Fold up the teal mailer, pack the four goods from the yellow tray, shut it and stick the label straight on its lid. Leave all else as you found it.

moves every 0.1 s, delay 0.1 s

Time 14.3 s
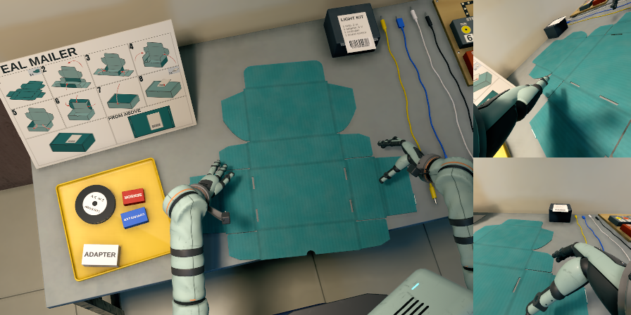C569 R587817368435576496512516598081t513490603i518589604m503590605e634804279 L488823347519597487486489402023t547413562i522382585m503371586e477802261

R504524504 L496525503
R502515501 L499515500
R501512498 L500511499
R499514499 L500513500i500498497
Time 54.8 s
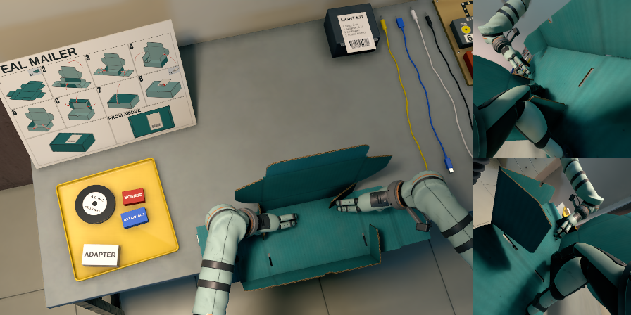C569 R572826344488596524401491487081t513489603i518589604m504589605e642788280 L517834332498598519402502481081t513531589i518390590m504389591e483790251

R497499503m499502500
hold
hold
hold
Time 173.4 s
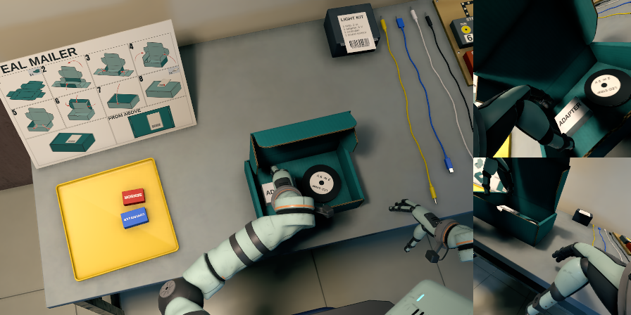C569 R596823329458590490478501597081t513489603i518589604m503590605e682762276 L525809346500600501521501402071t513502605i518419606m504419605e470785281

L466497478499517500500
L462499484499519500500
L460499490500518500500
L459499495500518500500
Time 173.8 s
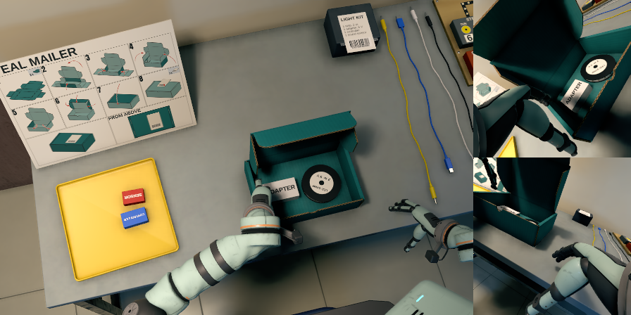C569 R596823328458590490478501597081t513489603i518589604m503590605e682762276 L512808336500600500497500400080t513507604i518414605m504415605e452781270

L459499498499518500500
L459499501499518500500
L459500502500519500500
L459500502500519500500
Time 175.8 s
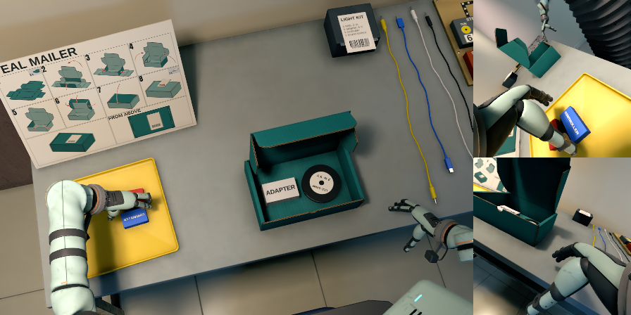C569 R596823328458590490478501597081t513489603i518589604m503590605e682762276 L437815337501600500406501467080t513507604i518414605m504415605e433759264

hold
L501498499
L502498499
hold
hold
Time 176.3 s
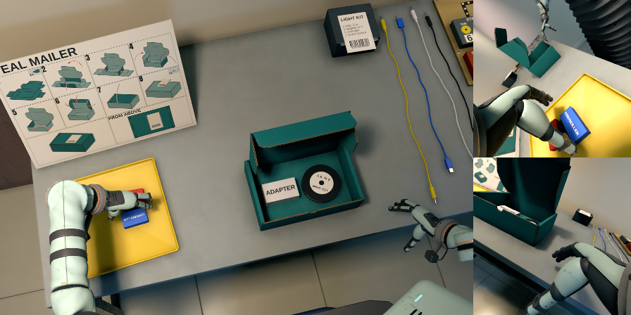C569 R596823328458590490478501597081t513489603i518589604m503590605e682762276 L437815337501600500406501466080t513507604i518414605m504415605e433759263

hold
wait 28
L501510499500502500500
L502521499500503500500t500497501m500501500
L501521499500502500500t500492502i500503501m500502500
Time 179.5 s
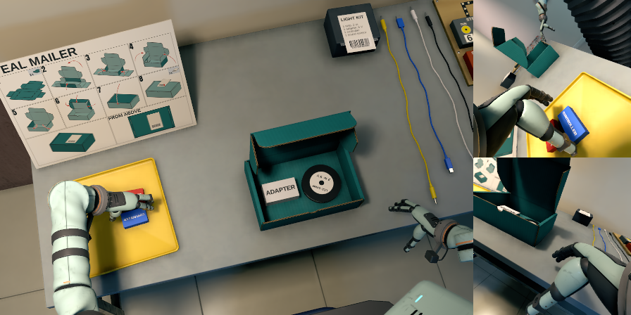C569 R596823328458590490478501597081t513489603i518589604m503590605e682762276 L437819337501600500405501468080t513507604i518414605m504415605e433760264

L500518499500501501500t500499500i500499500m499500500
L501517499t500497500i500502500m500501500
L501515499t500504499i500499500m500499500
L500508499
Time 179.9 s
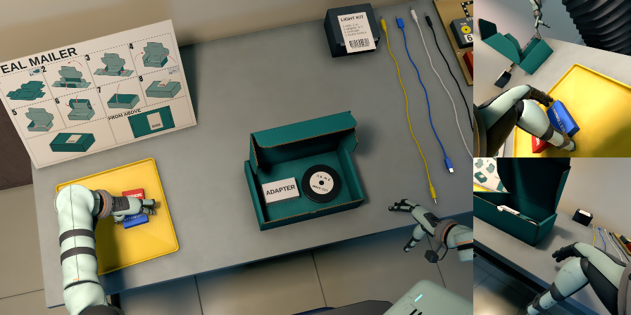C569 R596823328458590490478501597081t513489603i518589604m503590605e682762276 L438828337500600500405500470073t513502605i517417606m503416605e437764267

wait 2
Lt500498500m500503500
Lt500496500i500502500m500505500
Lt500496500i500502500
Lt500496499i500501499m500505500
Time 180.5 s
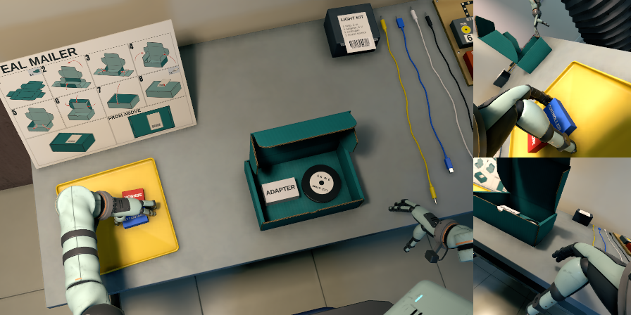C569 R596823328458590490478501597081t513489603i518589604m503590605e682762276 L438829337500600500405500469075t513504605i517416606m504417605e438765268

Lt500496500i500498499m500505500
Lt500496500m500505500
Lt500495500i500493498m500505500
Lt500495500m500505500
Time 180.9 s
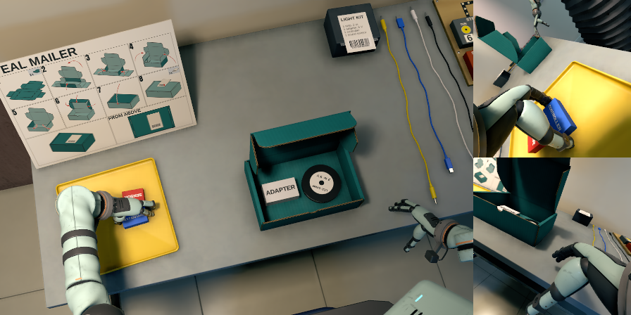C569 R596823328458590490478501597081t513489603i518589604m503590605e682762276 L438829337500600500405500469065t513499605i517420607m504423605e438765268

Lt500496500m500505500
Lt499500500m499500500
Lt500496500i501500500m500501500
Lt500491500i500503501m500503500
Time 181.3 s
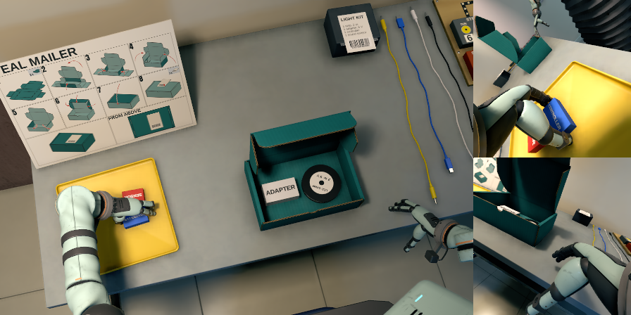C569 R596823328458590490478501597081t513489603i518589604m503590605e682762276 L438829337500600500405500469063t513496605i517416606m504426605e438765268

Lt500488500i500505501m500504500
Lt500490500
Lt500491500i500503501m500506500
Lt500491499i500502500m500508499
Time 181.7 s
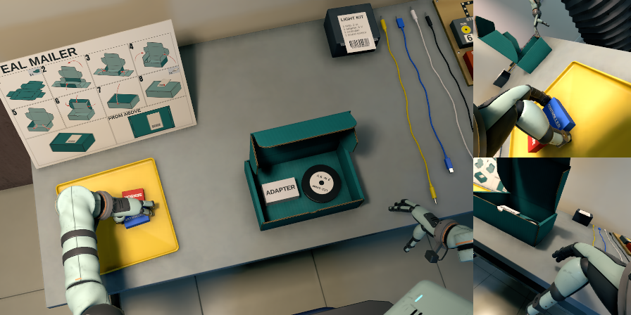C569 R596823328458590490478501597081t513489603i518589604m503590605e682762276 L437829337500600500405500469058t513493605i517420607m503425605e438765267

L501498499
L501493499
L500486499
L500479499
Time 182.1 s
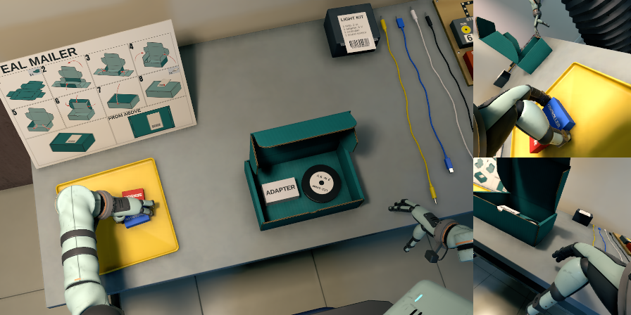C569 R596823329458590490478501597081t513489603i518589604m503590605e682762276 L438827337500600500405500469056t514492604i517422607m503425605e437765267

L500475499
L501482499t498491500m501509499
hold
hold
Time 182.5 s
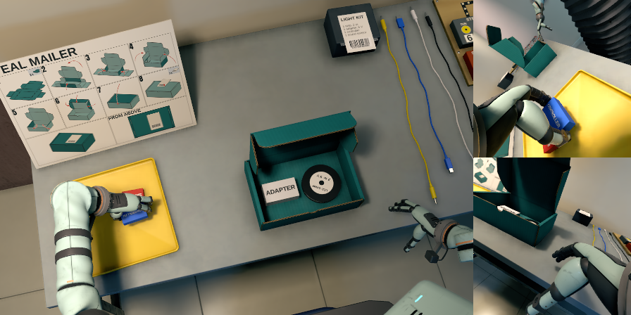C569 R596823328458590490478501597081t513489603i518589604m503590605e682762276 L438820337500600500405500469056t513492604i517422607m503425605e434762265

hold
hold
hold
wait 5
L505486498500496500500
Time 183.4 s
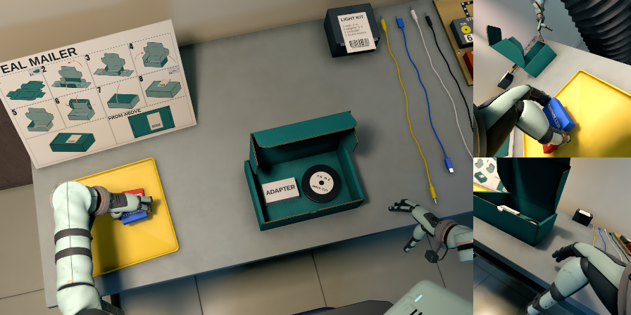C569 R596823328458590490478501597081t513489603i518589604m503590605e682762276 L438820337500600500405500469056t513492605i517422607m503425605e434762265

L512474497500490500500
L523474497500487500500
L535480497500486499500
L545487497501484499500
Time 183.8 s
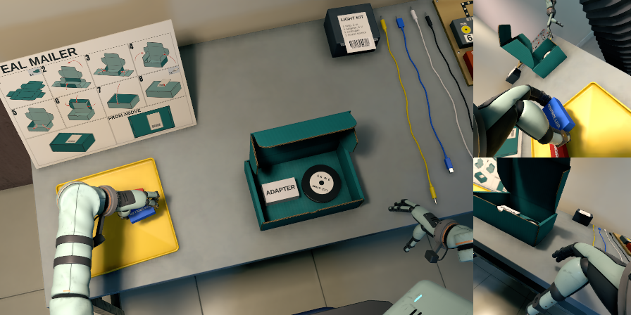C569 R596823328458590490478501597081t513489603i518589604m503590605e682762276 L445811336499600500411499455056t513492605i517422607m503425605e430758258

L550491498501482499500
L552494497500482499500
L553496495500482499500
L553496495500481499500
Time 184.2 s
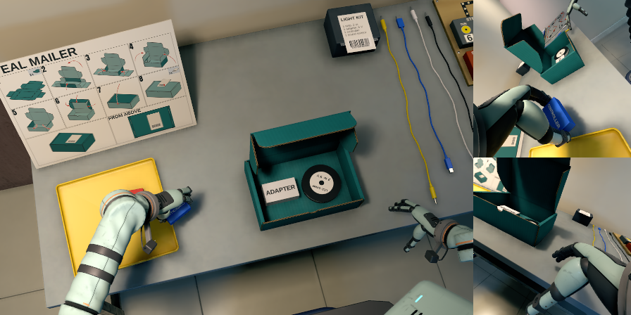C569 R596823328458590490478501597081t513489603i518589604m503590605e682762276 L467808335500600500426499433056t513492605i517422607m503425605e428757252

L553496496500482500500
L553497497500482500500
L553497498500482499500
L552497500501481499500
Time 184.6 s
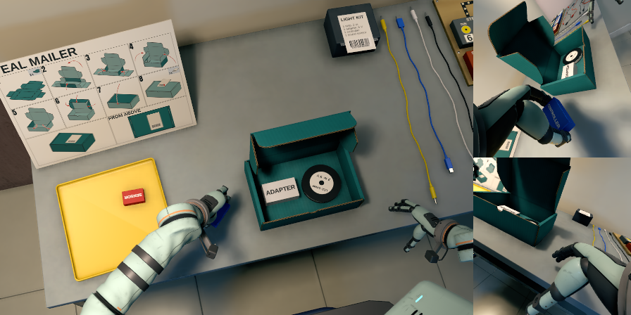C569 R596823328458590490478501597081t513489603i518589604m503590605e682762276 L490807334499600499447499415056t513492605i517422607m503425605e431760257

L551497503501481499500
L551497507500481499500
L551498509500481500500
L550499512501482500500
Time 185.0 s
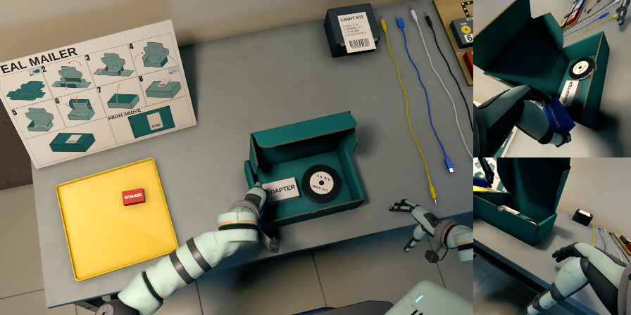C569 R596823328459590490478501597081t513489603i518589604m503590605e682762276 L513807337500600500473500404056t513492605i517422607m503425605e443771270

L550499514501482500500
L549499515500481500500
L548499516500481500500
L547500518500482500500
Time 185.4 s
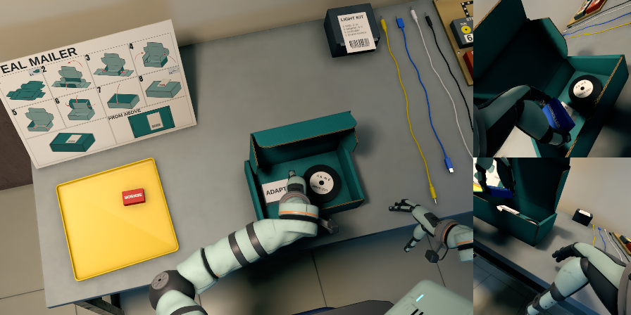C569 R596823329458590490478501597081t513489603i518589604m503590605e682762276 L535807344500600500501500400056t513492605i517422607m503425605e467780285

L543501520501483499500
L529503521501488499500
L514506520500493500500
L503513519
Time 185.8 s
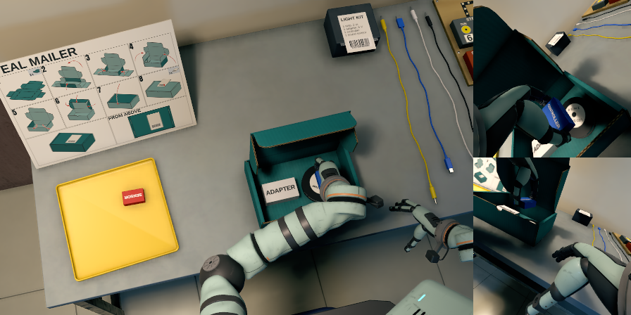C569 R596823329458590490478501597081t513489603i518589604m503590605e682762276 L552808353500600500522500403056t513492605i517422607m503425605e492781293

L497521518
L495529512
L496533506e498501499
L497526501e499501499
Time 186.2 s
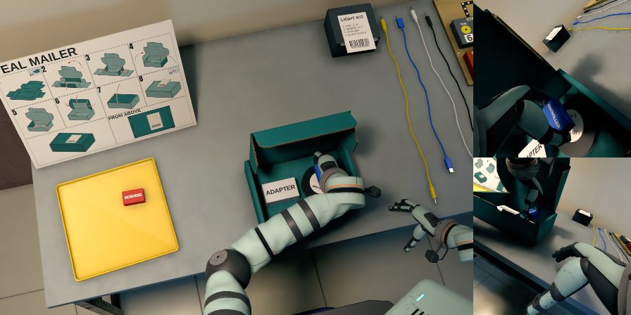C569 R596823329458590490478501597081t513489603i518589604m503590605e682763276 L552819359499600500524500403056t513492605i517422607m503425605e495778295

L498515499
L498507499
Lt500493500m500506500
Lt500498500m500502500
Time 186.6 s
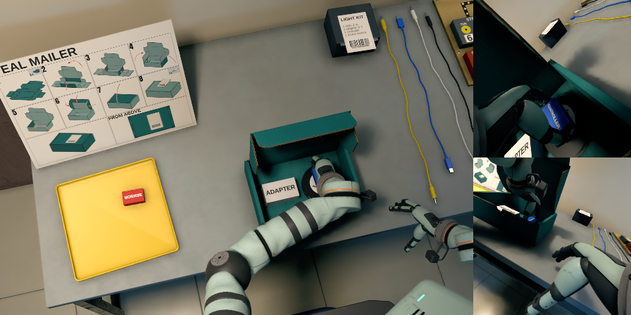C569 R596823328458590490478501597081t513489603i518589604m503590605e682762276 L552826360500600500524500403056t513492605i517422607m503425605e495779295

Lt500501500i500499500m500499500
Lt500501500i500498500m500499500
Lt500502500i500497500m500498500
Lt500502500i500497500m500498500
Lt500508500i500494498m500493500
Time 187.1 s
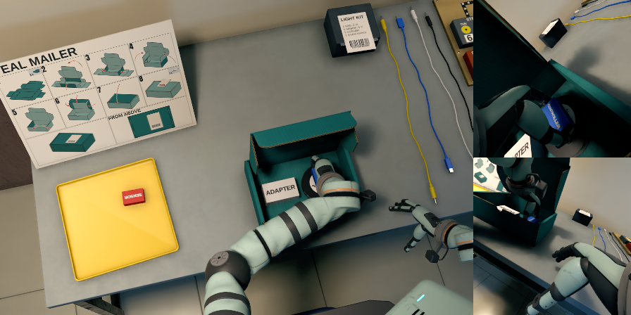C569 R596823329458590490478501597081t513489603i518589604m503590605e682762276 L551826360500600500524500403060t513494605i517420607m503423605e495779295

Lt500510500i500492497m500492500
Lt500509500i500491497
Lm500496500
Li500496499m500499500
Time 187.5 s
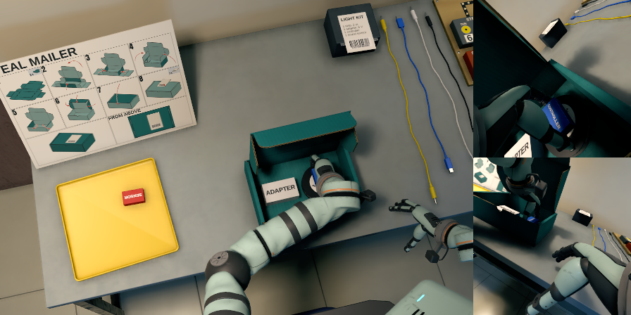C569 R596823329458590490478501597081t513489603i518589604m503590605e682762276 L551826360500600500524500403076t513504605i517415605m503416605e495779295

Li500499500m500501500
Li500502501
Li500503501
Li500504501
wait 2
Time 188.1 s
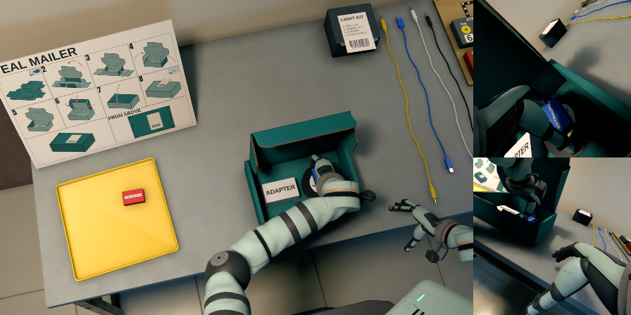C569 R596823329458590490478501597081t513489603i518589604m503590605e682762276 L551826360500600500524500403077t513505605i517415606m503416605e495779295

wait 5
L499494499
L499475498
L500457495
L500460485e497500500
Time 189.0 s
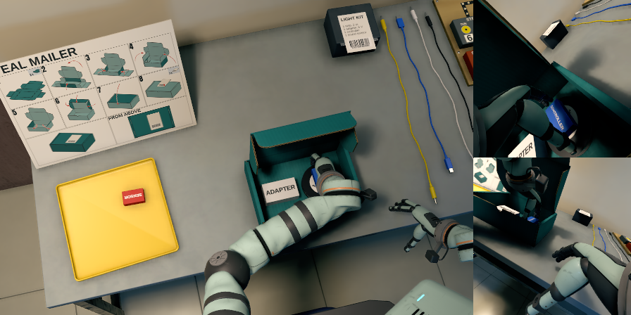C569 R596823329458590490478501597081t513489603i518589604m503590605e682762276 L551821360500600500524500403077t513505605i517416606m503416605e494779295

L499473476t500499500i500502500m500502500e495507495
L489485472t500493500i500508500m500508500e488512488
L477493473t500489500i500511500m500512500e479515484
L463497474i500510500m500511500e468514480
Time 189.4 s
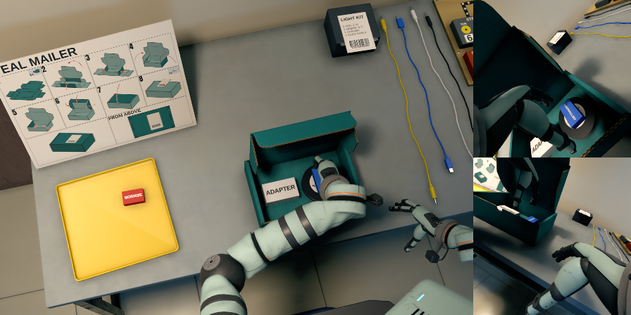C569 R596823328458590490478501597081t513489603i518589604m503590605e682763276 L550809351500600500524500403073t513503605i517419606m503418605e491781292

L453499475500501500500t500493500i500503500m500505500e459512477
L449498477t500498500i500503500m500503500e455506475
L448499479499501501500t500502500i500499500m500501500e455501474
L447499481t500498500i500502500m500502500e454496473
